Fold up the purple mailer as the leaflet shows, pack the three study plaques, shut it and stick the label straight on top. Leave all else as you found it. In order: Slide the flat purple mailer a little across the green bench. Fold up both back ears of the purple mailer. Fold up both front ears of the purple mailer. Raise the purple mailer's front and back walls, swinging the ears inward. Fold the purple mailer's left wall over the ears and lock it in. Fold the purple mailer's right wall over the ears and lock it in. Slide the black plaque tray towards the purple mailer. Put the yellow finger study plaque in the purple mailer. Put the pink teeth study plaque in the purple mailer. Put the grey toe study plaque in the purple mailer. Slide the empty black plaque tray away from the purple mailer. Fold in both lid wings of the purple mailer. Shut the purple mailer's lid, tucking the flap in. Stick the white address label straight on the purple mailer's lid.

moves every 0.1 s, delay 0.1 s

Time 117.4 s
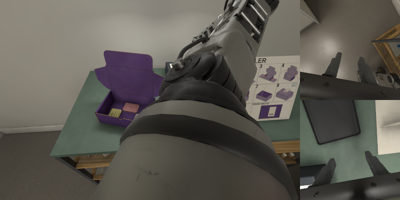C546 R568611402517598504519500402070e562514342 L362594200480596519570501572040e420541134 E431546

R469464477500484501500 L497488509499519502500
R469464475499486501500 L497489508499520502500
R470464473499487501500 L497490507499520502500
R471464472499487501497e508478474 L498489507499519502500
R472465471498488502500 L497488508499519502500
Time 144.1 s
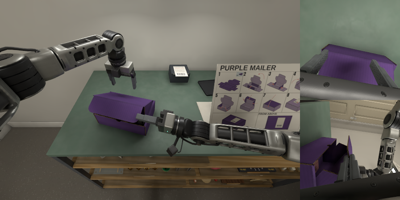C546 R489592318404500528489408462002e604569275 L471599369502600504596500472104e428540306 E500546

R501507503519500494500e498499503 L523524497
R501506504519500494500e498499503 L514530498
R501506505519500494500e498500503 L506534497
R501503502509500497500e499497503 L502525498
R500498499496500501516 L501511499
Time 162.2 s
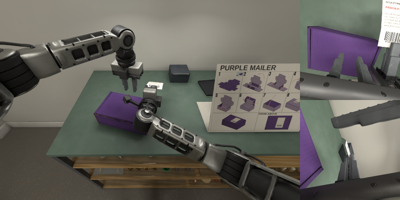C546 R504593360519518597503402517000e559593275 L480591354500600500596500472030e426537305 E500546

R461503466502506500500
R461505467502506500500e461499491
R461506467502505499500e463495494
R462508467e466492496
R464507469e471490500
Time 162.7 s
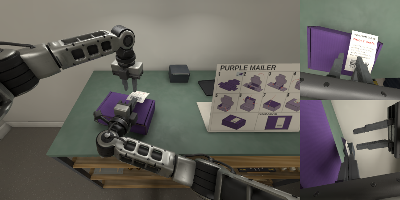C546 R483596342528514595503401513000e539594270 L480591354500600500596500472030e426537305 E500546

R477504481e482492502
R492502493e494496502
R500501500
hold
hold
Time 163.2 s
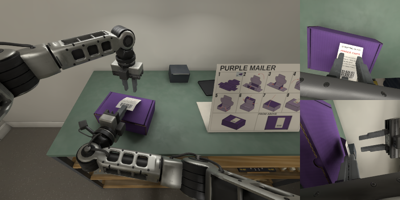C546 R475598335528514595504401513000e531591270 L480592354500600500596500472030e426537305 E500546

hold
R499510499 L501510500
R499518499e498501499 L501521500
R498520498e498500500 L501527500500499500500
R499515498e499498501 L501526500
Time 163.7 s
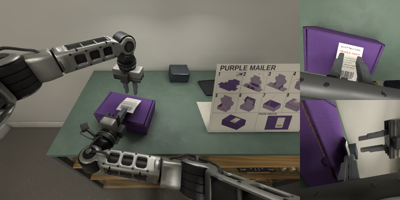C546 R475602335528514595503401513000e530591269 L480597354500600500596500472030e426539305 E500546

R499509497e499499501 L501525500
R500503499 L500524500
L500521500
R501500500500500500512 L500516500
L500509500
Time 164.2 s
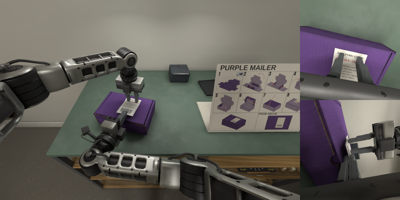C546 R475605334528514595503401514000e530591270 L480609354501600500596500473030e428546305 E500546

R500501500
hold
R499502498
R497499490
R495496480e498501497 L500506500
R498494476e501501498 L500499499
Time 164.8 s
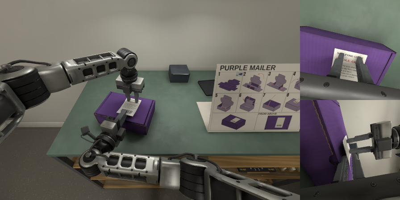C546 R474604333528513595503401513012e530591270 L480609354500600500596500473030e428546305 E500546

R504494479e506502500 L499492495
R516494488e517508498 L494490481
R526492496e526513493 L491495469
R532491502e530516487 L493508476
R532491503500500500503e528515484 L498517491
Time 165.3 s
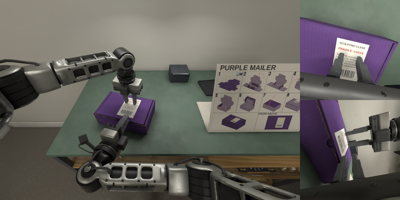C546 R480601324528514595504401514012e536594268 L478607347500600501596500473030e421545303 E500546

R532492503e527514482 L500514499
R532492502501501500514e527510486 L500509499
R532493503 L500501498
R532492503500500500513 L499494495
R532492502500500500500 L495491481
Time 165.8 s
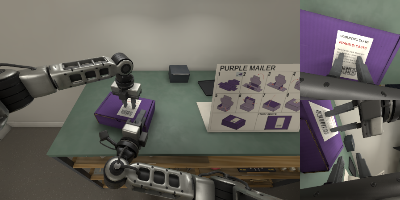C546 R497597325528514595504401514029e551600261 L478609345500600501596500473030e419546302 E500546

R531491501501500500514 L491494470e477495491
R531492502 L493509477
R532492503500501500514 L498519492
R532492503 L500515499
R530493502 L500510500
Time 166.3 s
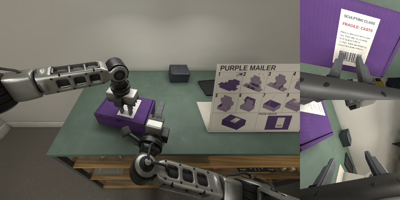C546 R514592326528514595504401513070e567600260 L475609336501600501596500473030e413546299 E500546

R518497502 L498495499
R506499502 L496478499499500500512
L490464499
R500499499 L484461496500500500514
L476466495
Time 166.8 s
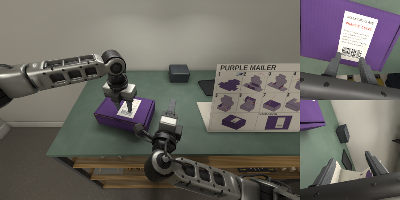C546 R522590327528514595504401513070e575599259 L473601335500600500596500473042e410542299 E500546

L470471495500500500514e475483486
L466475494
L467479493
L480487495
L493495499
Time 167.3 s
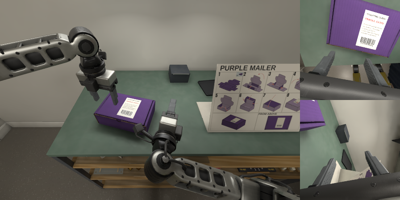C546 R522590326528514595504401513070e575599259 L458586332501600500596499473070e398535291 E500546

hold
hold
hold
hold
hold
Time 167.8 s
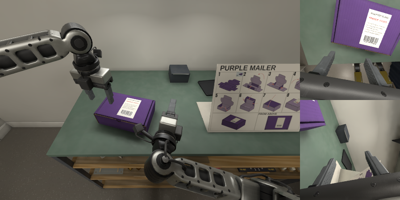C546 R522590326529514595504401513070e575599259 L456584332500600500596500473070e397534290 E500546

hold
hold
hold
hold
hold
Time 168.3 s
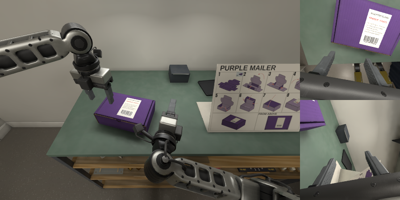C546 R522590326528514595504401513070e575599259 L456584332500600500596500473070e397534290 E500546

done
